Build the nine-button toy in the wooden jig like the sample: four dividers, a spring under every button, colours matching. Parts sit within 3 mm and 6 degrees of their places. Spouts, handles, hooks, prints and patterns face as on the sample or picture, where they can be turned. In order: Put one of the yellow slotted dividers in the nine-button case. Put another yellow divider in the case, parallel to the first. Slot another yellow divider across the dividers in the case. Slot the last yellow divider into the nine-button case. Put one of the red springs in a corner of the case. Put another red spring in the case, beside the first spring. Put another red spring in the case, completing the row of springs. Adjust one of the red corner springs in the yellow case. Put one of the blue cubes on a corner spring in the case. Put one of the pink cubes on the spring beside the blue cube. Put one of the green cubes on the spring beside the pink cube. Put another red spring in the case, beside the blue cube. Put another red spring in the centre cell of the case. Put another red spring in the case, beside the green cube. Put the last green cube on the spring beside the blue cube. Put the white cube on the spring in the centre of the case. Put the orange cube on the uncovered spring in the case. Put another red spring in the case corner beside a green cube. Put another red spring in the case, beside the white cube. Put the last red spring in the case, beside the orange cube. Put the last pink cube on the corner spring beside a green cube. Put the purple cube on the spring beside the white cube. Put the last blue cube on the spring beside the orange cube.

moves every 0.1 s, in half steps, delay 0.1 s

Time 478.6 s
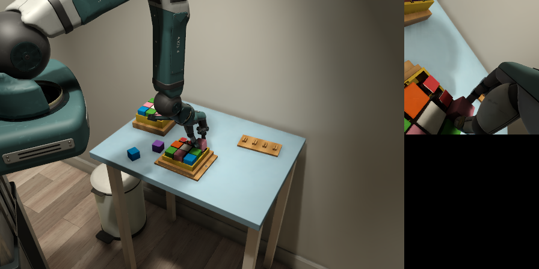C536 R495668472522597496550492586015t515525625i515567626m506544569e471530446

R502514498m500500501
R502510500t501503499
R501502504i500497499m500500501
hold
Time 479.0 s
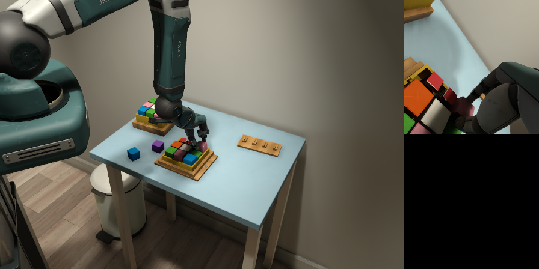C536 R496671472522597496550492586015t515525625i516567626m506543570e472532447

hold
R500500498
hold
R500500498500500500500
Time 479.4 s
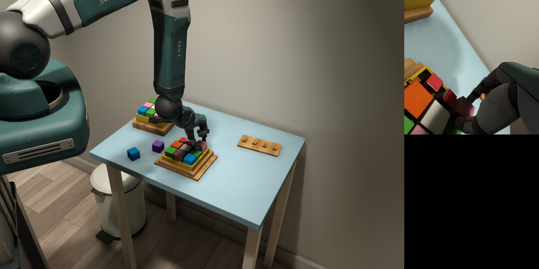C536 R496670472522597496550492586015t515525624i515567625m506543571e472532447

hold
hold
Rt500502500i500498500
Rt500501500i500499500
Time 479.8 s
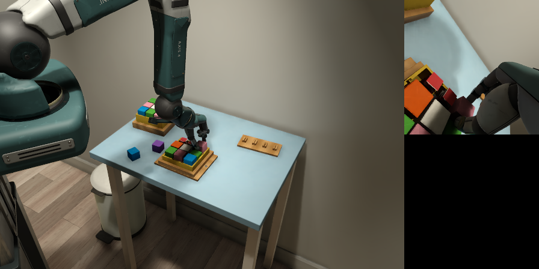C536 R496670472522597496550492586015t515525624i515567625m506543571e472532447

R502500500t500499500i500501500
Rt500498500i500502500
Ri500501500
hold
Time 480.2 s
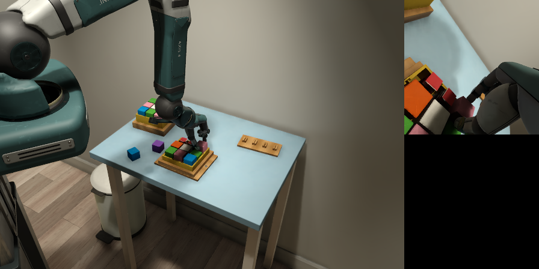C536 R496670472522597496550492586017t515524624i515569626m506543571e472532447

hold
hold
R500500502
hold
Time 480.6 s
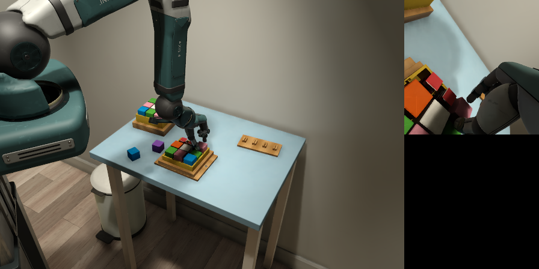C536 R496670472522597496550492586018t515524624i515569626m506543571e472532447

R500500500
hold
hold
hold
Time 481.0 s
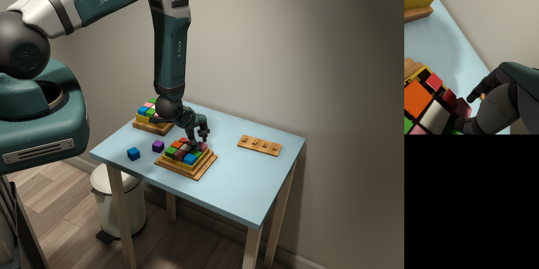C536 R496670472522597496550492586018t515523624i515569626m506543571e472532447

R500474500
R494452501t500495500i500505500
R464460509501496504500m500500502
R429484519501494510500t500496500
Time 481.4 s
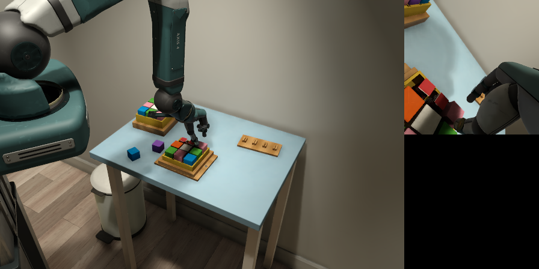C536 R495664473522597496550492586021t515522624i515571626m506543571e470527446

R408504526502492514500m500500502
R399516531502492516500m500500502
R397520531502492516500
R402520527500492516500
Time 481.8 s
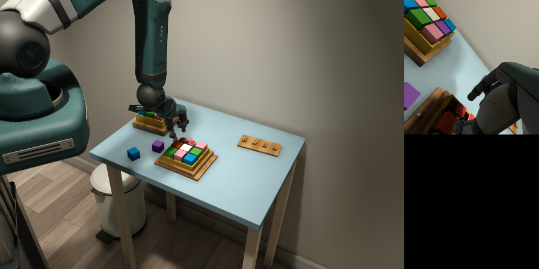C536 R475665478512599498546496589025t515519624i515574626m506543573e462525452

R420518524500494514500
R441512518501496510500
R466506510
R485502504500498502500
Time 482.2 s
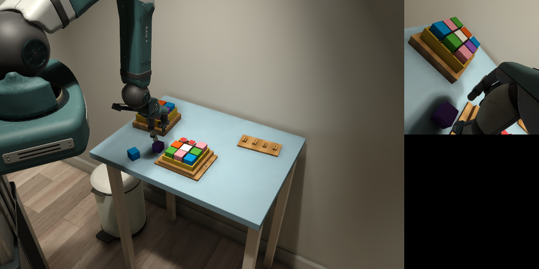C536 R460669482504600499542500591025t515519624i515574626m506543574e453528459

hold
hold
R500514502
R500528502500502502500
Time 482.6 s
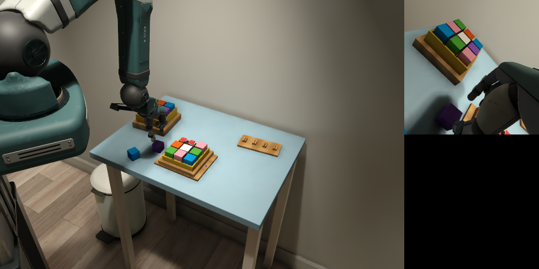C536 R459669483503600498542500591025t515519624i515574626m506543574e451528460

R500534500
R502534500502502500500
R502530498
R500522498
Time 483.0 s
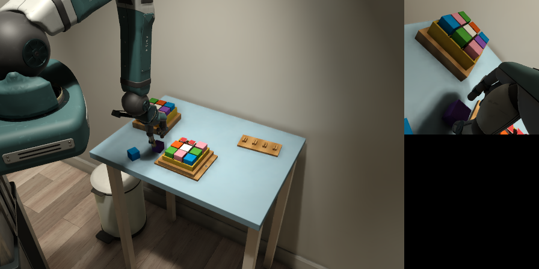C536 R460676483503600499543500590025t515519624i515574626m506543574e452535462

R500512500
hold
R500500500
Rt501505500i500494500
hold
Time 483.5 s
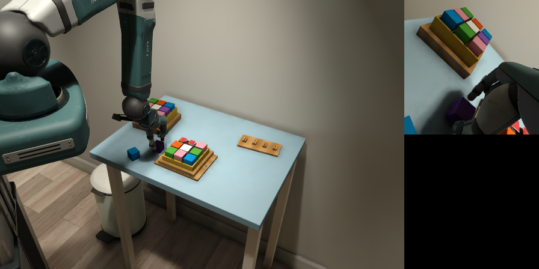C536 R460679483503600499543500590025t515519624i515574626m506543574e453538463

Rt500505500i500494500
Rt500505500i500494500
Ri500494500
Rt500501500i500496500
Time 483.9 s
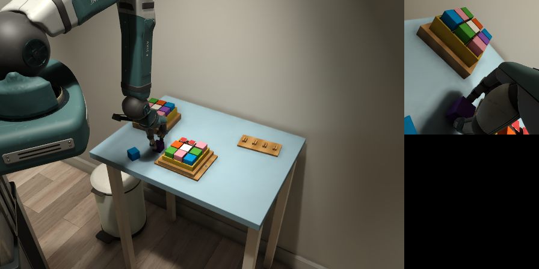C536 R460679483503600499543500590017t515524624i515568626m506543574e453538463

Rt500503499i500495498m500500499
Rt500504499m500500497
Rt500507499i500494499
Rm500500497
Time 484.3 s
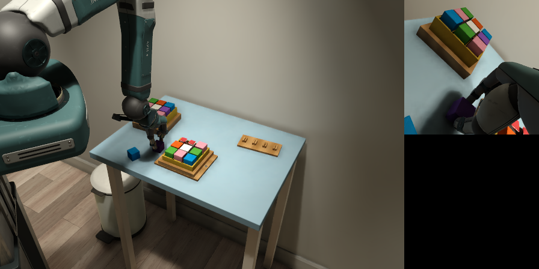C536 R460678483503600499543500590015t515524624i515566625m506543573e453538463

Rt500506499m500500497
hold
hold
R502478500
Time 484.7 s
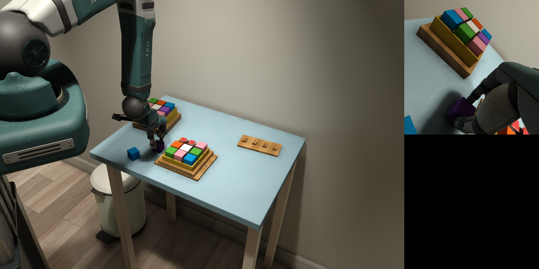C536 R460678483503600499543500590015t515525625i515566626m506543569e453538463

R506454499
R521434495498502498500
R542430489497502494500
R567442485497506492500
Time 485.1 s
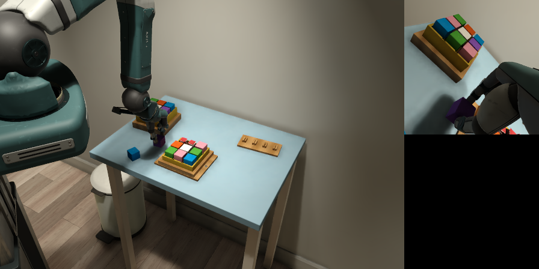C536 R461670482503600499544500590015t515525625i515566626m506543569e453529460

R585460481497510492500
R591478480497512494500
R589488482497512494500
R571504485497508494500
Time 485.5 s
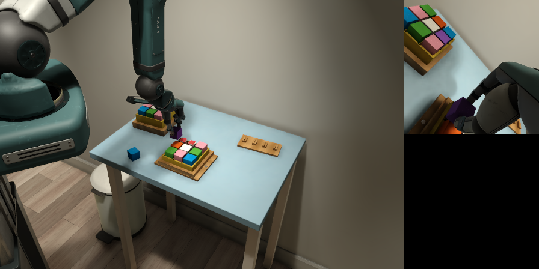C536 R477661479509600496549499587015t515525625i515566626m506543569e460520451

R548514488
R523512491498502498500
hold
R502500498
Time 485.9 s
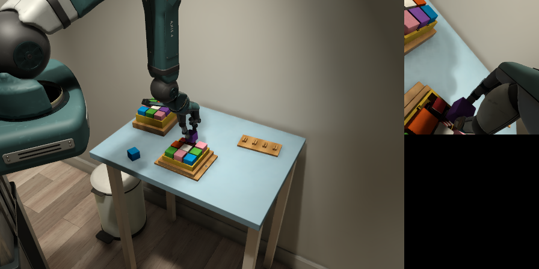C536 R488663477511599494552499585015t515525625i515566626m506543569e465522448

hold
hold
R500506500t500505499
R498514500500498498500t500504499i501495498
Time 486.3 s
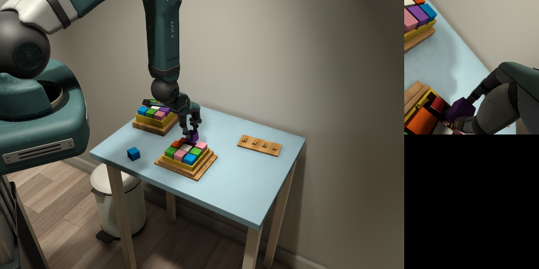C536 R488663477512599494552499585015t515525625i515566626m506543569e466522448

R496520499i501496499
R496524499m500500501
R500522500
R500518500
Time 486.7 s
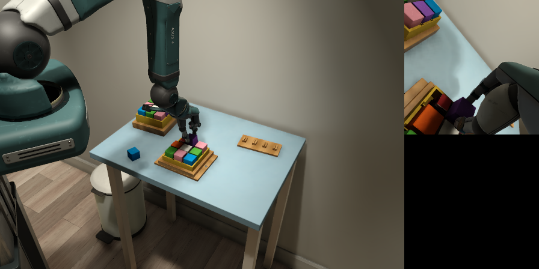C536 R488667477512599494552499586015t515525624i515566626m506543569e466526449

R500514500t500504500m500500501
R500514498
hold
hold
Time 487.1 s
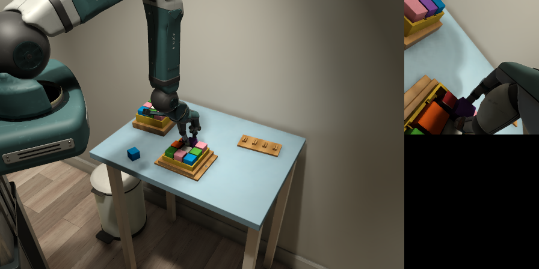C536 R488670476512599494552498586015t515525625i515566626m507543570e467530450

Rm500500501
R500500500
Rt500503499i500497499
Rt500501500i500499500m500500499
R502500500t500499500i500501500m500500499
Rt500497500i500503500
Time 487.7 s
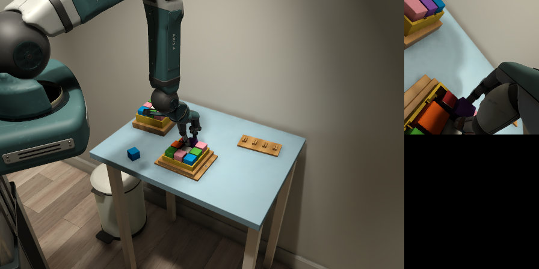C536 R488670477512599494552498586015t515524625i515566626m507543571e467530450

Rt500496500i500504500
hold
hold
hold
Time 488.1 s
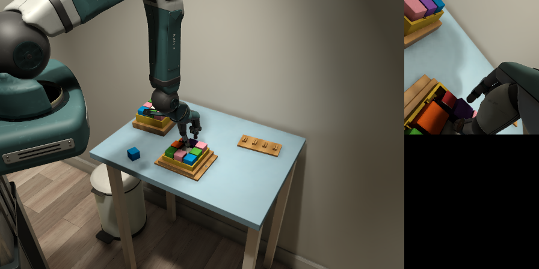C536 R488670477512599494552498586021t515521625i515570626m507543570e467530450

hold
hold
R500500502
hold
hold
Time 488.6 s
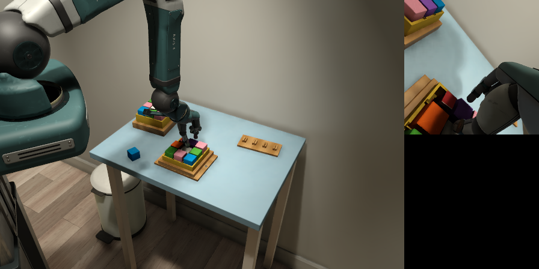C536 R488670477512599494552498586022t514520625i515571626m507543570e467530450

hold
R500476500
R496456497t500495500i500506500m500500501
R477454493505506505500t500497500i500505500m500500502
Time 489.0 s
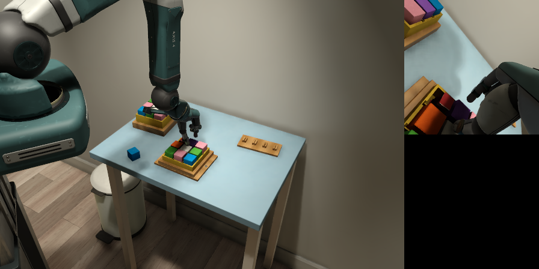C536 R488667477512599494552498586022t514520625i515571626m507543570e467528450

R453470486511512510500t501499499i500503499m500500503
R440486482514518514500m500500503
R432498481518522518500
R428506478519524521500
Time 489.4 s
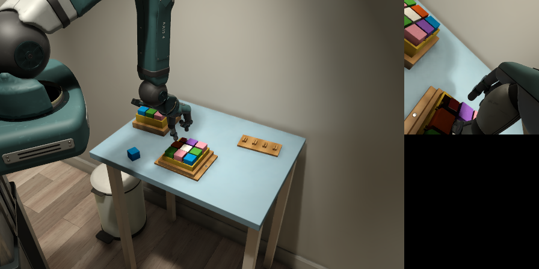C536 R478662474504600502560496580025t515518624i515575625m507543573e463522449

R428508478519524521500
R426508478519522521500
R424508480521522521500
R422510478521520523500
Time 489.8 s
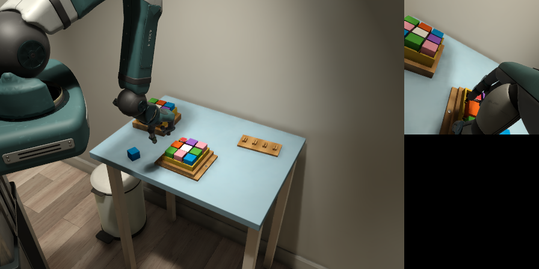C536 R462663470491598517573495568025t515519624i515575625m507543574e460526454

R426508478519518523500
R436508481515514520500
R449506487512510516500
R471504492507506509500
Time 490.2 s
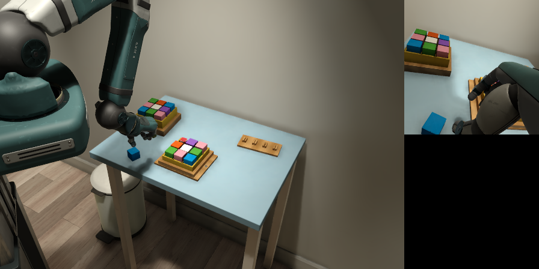C536 R448664466479593531582499558025t515519624i515575625m507543574e455535461

hold
hold
R500500502500500500500
hold
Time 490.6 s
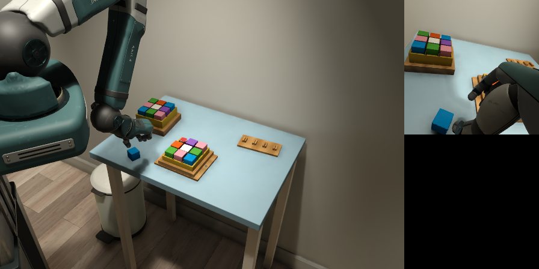C536 R445665466477592533583500556025t515519624i515575625m507543574e453538463

R493510509500496500500
R488522517500492500500
R483534524500490500500
R480538526500490500500
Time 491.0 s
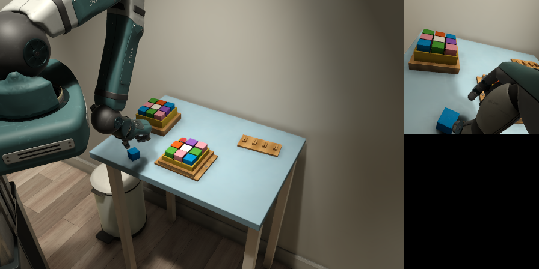C536 R443668468476592532581500559025t515519624i515575625m507543574e451540464

R483542518500492500500
R490540511
R495532505500498500500
R500524502
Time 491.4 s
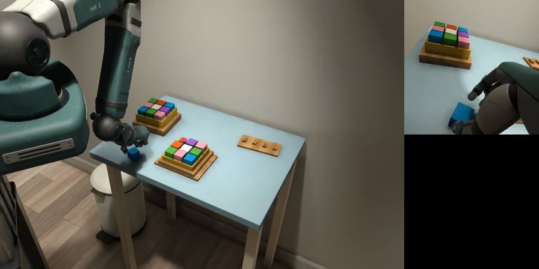C536 R441676472475591532578500563025t515519624i515575625m507543574e447548467

R500512498
R500504498
hold
Rt500504500i500496500
hold
